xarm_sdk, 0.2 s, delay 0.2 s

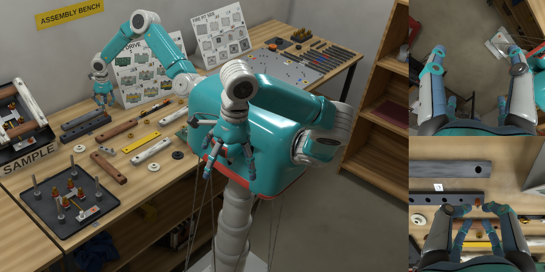R 111 -726 102, 0 0 -100, -71 71 0, 29, tips 0 -21 123, 21 0 123, 0 22 123, -21 0 123. L 433 237 576, 1 0 -100, 0 -100 0, 126, tips 0 73 123, 73 0 123, 0 -73 123, -73 0 123. Base. Camera 1054 687 1240, -60 -51 -62, -68 73 6
right.set_servo_cartesian([111.3, -726.1, 101.6, 179.8, 0.0, -135.0])
right.set_gripper_position(198)
right.move_thumb(0.0, -21.2, 122.8)
right.move_index(21.3, 0.0, 123.4)
right.move_middle(0.0, 21.6, 122.8)
right.move_ring(-21.1, 0.0, 122.9)
left.set_servo_cartesian([432.9, 237.0, 576.2, 179.9, -0.3, 0.0])
left.set_gripper_position(850)
left.move_thumb(0.0, 72.7, 123.1)
left.move_index(72.8, 0.0, 123.1)
left.move_middle(0.0, -72.8, 123.1)
left.move_ring(-72.8, 0.0, 123.1)
base.move(0.0, 0.0, 0.0)

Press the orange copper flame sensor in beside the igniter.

right.set_servo_cartesian([109.8, -726.3, 57.4, 180.0, -0.5, -135.0])
right.set_gripper_position(199)
right.move_thumb(0.0, -21.3, 122.8)
right.move_index(21.3, 0.0, 122.7)
right.move_middle(0.0, 21.5, 122.8)
right.move_ring(-20.5, 0.0, 122.5)
left.set_servo_cartesian([433.0, 236.8, 576.2, 179.9, -0.2, 0.0])
base.move(0.1, 0.0, 0.0)
